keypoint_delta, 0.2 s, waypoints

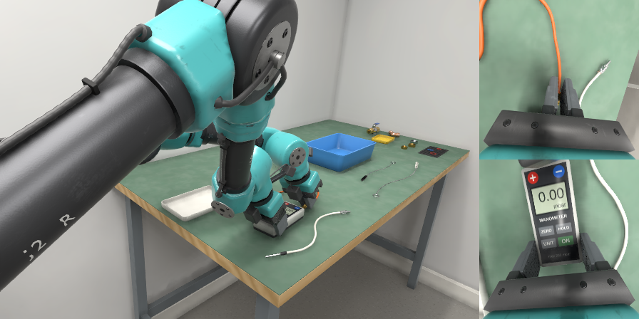R 90 416 708, 33 87 37, 76 0 -65, 65. L 210 416 828, 43 85 30, 75 -15 -65, 9. Camera 443, 2 34 94, 100 -5 0

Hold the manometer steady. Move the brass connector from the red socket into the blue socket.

R500500500507500494493500506 L497500495495501504508498493
